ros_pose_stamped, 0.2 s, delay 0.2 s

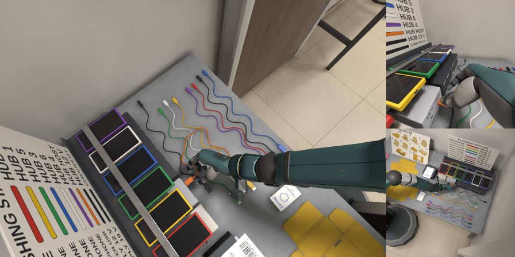R 611 470 93, 6 69 -72, 100 -9 0, 10, tips 15 29 125, 16 65 126, 6 43 72. Base. Camera 552 484 719, 26 -17 -95, -66 -75 -5
pose: {position: {x: 0.6111, y: 0.4702, z: 0.0934}, orientation: {x: -0.685, y: -0.626, z: -0.274, w: 0.253}}
gripper: {position: 0.0104}
thumb: {thumb_x: 0.0152, thumb_y: 0.0286, thumb_z: 0.1249}
index: {index_x: 0.0155, index_y: 0.0649, index_z: 0.1260}
middle: {middle_x: 0.0063, middle_y: 0.0432, middle_z: 0.0724}
base: {forward: 0.0000, left: 0.0000, turn_left: 0.000}

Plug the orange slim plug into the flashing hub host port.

pose: {position: {x: 0.6111, y: 0.4704, z: 0.0931}, orientation: {x: -0.685, y: -0.626, z: -0.274, w: 0.253}}
gripper: {position: 0.0707}
thumb: {thumb_x: 0.0146, thumb_y: -0.0126, thumb_z: 0.1230}
index: {index_x: 0.0148, index_y: 0.1054, index_z: 0.1240}
middle: {middle_x: 0.0063, middle_y: 0.0433, middle_z: 0.0746}
